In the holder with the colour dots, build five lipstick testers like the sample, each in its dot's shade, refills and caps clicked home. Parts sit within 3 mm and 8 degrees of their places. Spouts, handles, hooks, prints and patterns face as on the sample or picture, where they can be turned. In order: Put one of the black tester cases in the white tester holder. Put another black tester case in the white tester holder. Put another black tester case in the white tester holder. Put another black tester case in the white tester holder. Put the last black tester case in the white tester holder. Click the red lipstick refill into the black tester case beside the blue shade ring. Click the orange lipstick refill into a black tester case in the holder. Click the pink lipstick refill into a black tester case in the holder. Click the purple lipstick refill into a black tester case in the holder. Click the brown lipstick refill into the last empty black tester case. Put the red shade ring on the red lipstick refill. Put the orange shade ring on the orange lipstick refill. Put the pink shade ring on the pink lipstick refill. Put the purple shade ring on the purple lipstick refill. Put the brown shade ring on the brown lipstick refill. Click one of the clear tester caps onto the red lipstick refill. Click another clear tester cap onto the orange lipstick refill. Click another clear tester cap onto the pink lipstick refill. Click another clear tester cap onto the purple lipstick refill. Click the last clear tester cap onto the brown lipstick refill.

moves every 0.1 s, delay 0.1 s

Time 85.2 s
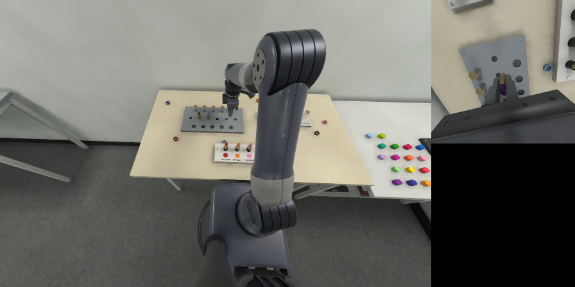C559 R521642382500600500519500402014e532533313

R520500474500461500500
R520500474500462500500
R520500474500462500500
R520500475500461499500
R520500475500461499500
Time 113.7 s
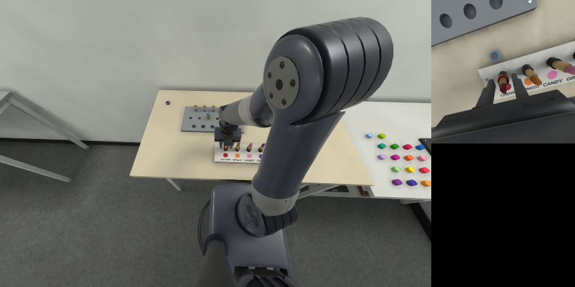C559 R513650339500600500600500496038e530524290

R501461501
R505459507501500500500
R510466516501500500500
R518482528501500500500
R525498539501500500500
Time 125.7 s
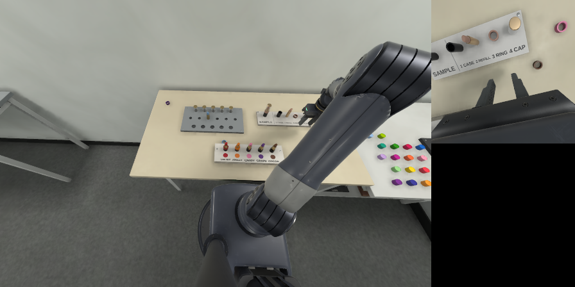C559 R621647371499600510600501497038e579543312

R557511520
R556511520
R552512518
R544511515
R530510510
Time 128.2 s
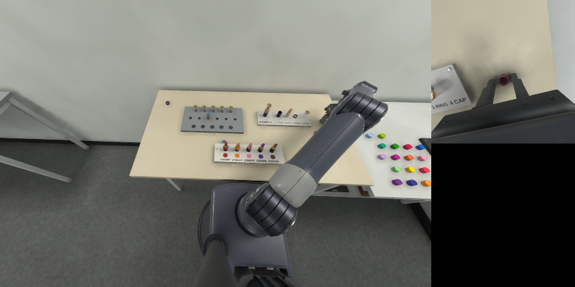C559 R658662385500600510600500497038e600576324

hold
R499499499500500500462
hold
hold
hold
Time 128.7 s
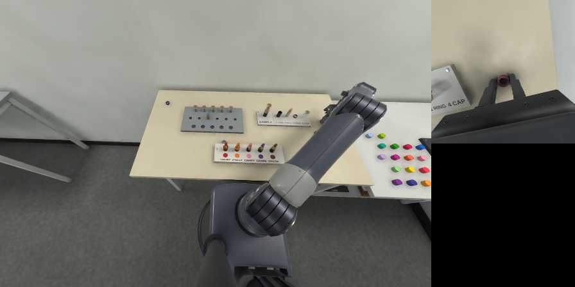C559 R658663385500600510600500497024e600576324

hold
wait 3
R495495497
R489490495
R477487490
R464487485
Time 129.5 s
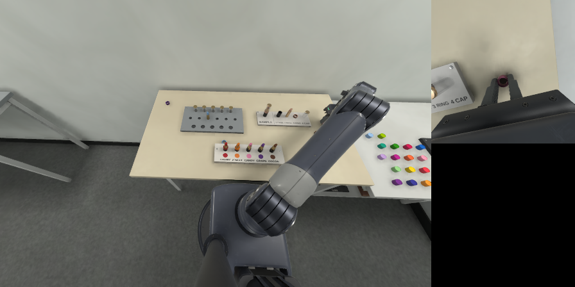C559 R655660384500600510600500496023e597569322

R453486481
R447486478
R445487477
R445487477
R445487477
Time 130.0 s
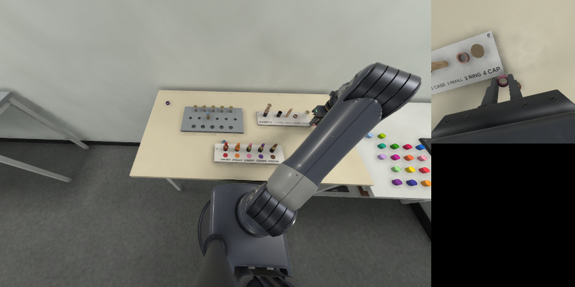C559 R628653373501599510600500496023e580545314

R445487476
R445488477
R445488477
R446488477
R446487478
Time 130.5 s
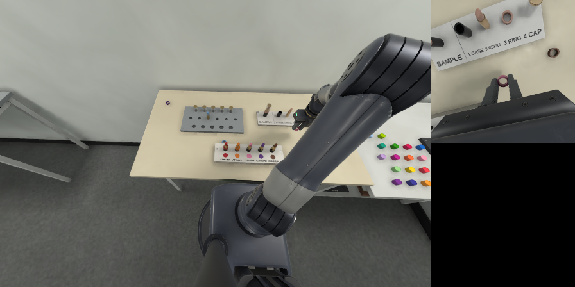C559 R601647362501599510600500496023e565532304

R446487478
R446488477
R446488478
R446487478
R447487478
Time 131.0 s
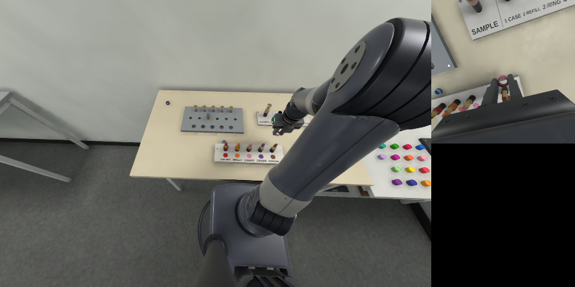C559 R569640349501599510600500496023e546522284

R447488478
R452493481
R459498484
R473505490
R487509495
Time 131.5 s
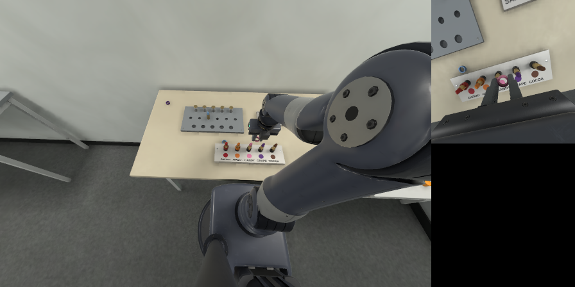C559 R545636339501600510600499496023e540520272

R496507499
hold
hold
hold
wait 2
R501500501
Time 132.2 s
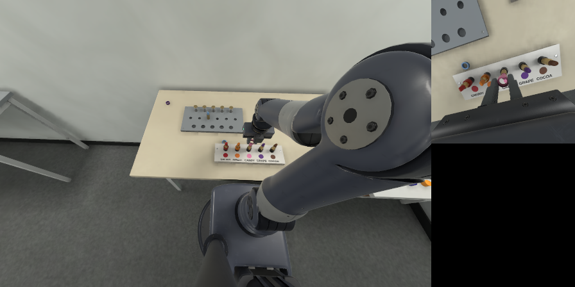C559 R541639338500600509600500496023e540520273

R502500501
hold
hold
hold
R500506499
R500511499
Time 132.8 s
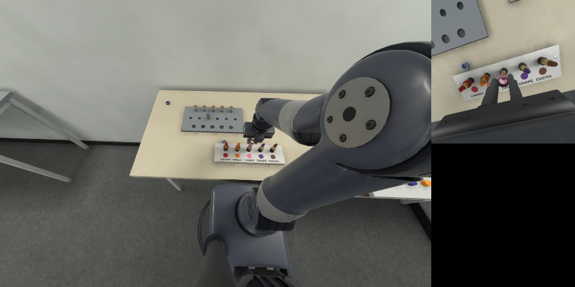C559 R542640338500600510600500496023e540520274

R501515500
R501517500
R500518500
R500518500
R500516500
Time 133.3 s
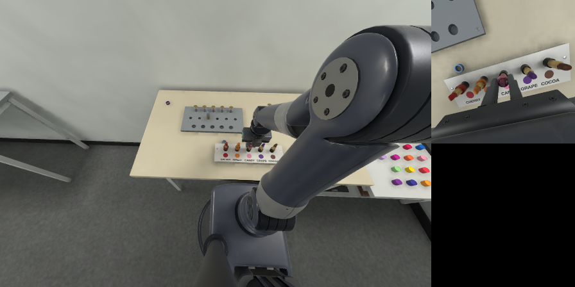C559 R542649338500600509600500496023e540521284

R501513500
R501507499
hold
hold
R500500500500500500515
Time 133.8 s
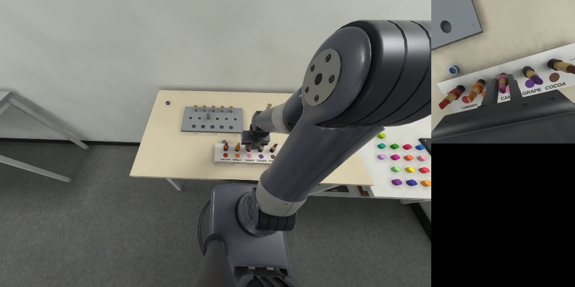C559 R542653338500600510600500496023e540522288

hold
hold
hold
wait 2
R500493500
R500485500
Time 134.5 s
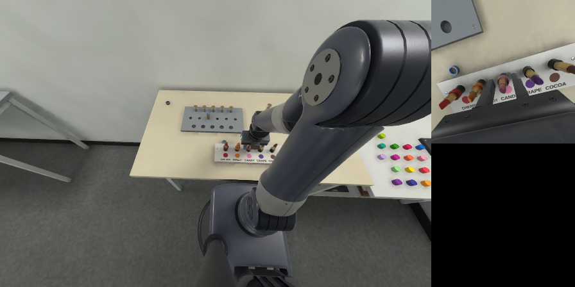C559 R542653338500600509600500496038e540522287

R501475499
R501468499
R500472500
R500482500
R501491501
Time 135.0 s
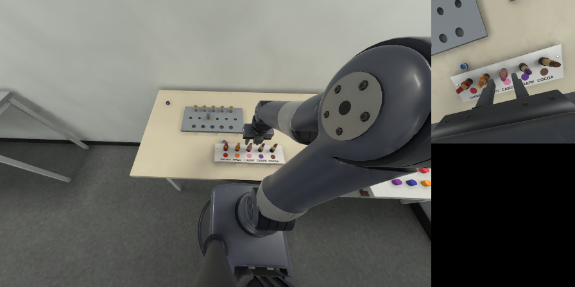C559 R542639338500600510600500496038e540520273

R501497500
hold
hold
hold
B500501500
B500509500
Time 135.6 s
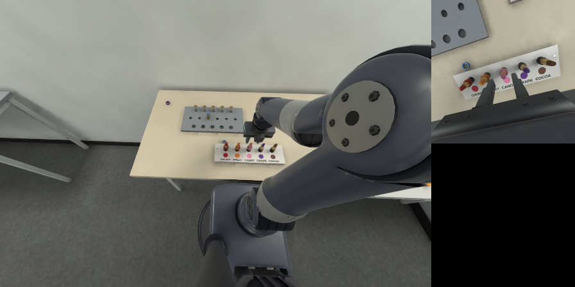C559 R542638338500600510600500496038e540520272

B500524500
B499539500
B499549500
B499553500
B499550500
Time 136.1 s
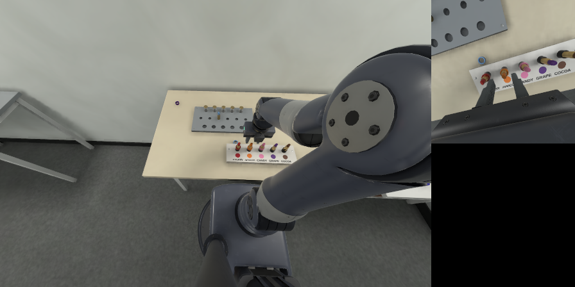C559 R542638338500600510600500496038e540520272

B500540500
B500527500
B500512500
hold
hold
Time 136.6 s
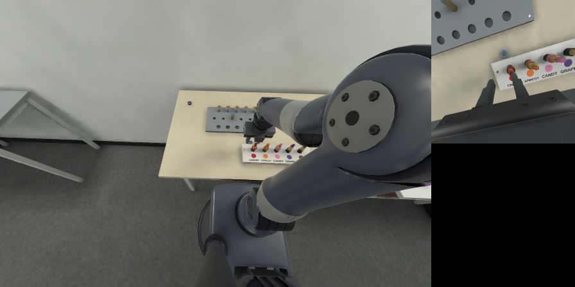C559 R542638338500600510600500496038e540520272

hold
hold
hold
hold
R496499504
R490498510
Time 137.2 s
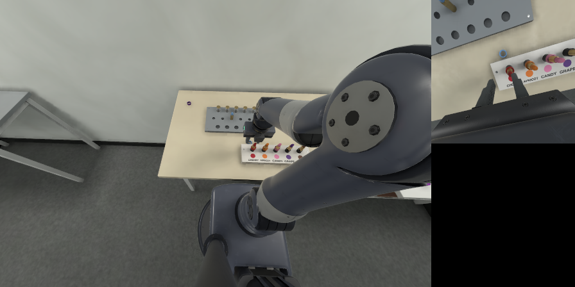C559 R542638338500600510600500496038e540520272

R481501520501499500500
R472504530502498500500
R465506537502497500500
R460507542502497500500
R458508543502497501500
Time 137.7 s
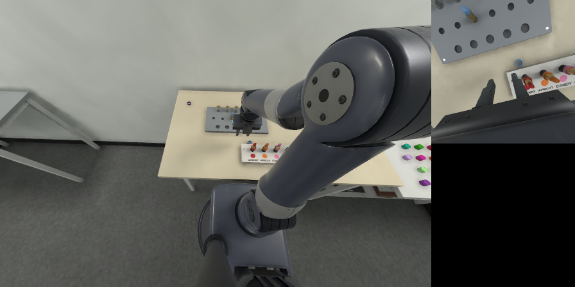C559 R527639353501599512600499500038e535523289

R458509543503497501500
R458508543503498501500
R458508543503498501500
R458508544503497501500
R459508543503497500500
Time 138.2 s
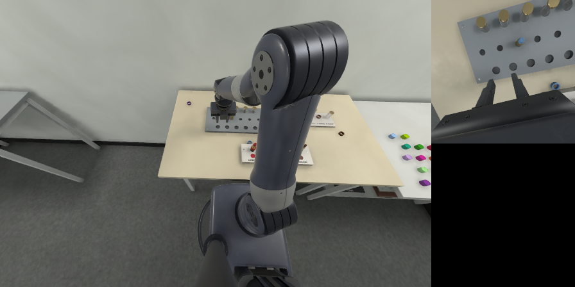C559 R506644374500599515600500504038e526530305

R459507543503497500500
R458507543503497501500
R459508543503497501500
R460508543503498501500
R459507543503498501500
